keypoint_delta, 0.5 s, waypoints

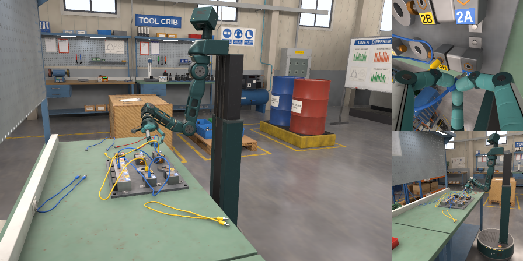R -205 478 1561, 39 84 -38, 31 27 91, 7, tips 0 -15 136, 6 3 132, -13 7 136. Base. Camera 1414, 1 24 97, 100 -2 0

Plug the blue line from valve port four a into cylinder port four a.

R502508498502502507498498493t500507495i502501502m507493493 B500500501
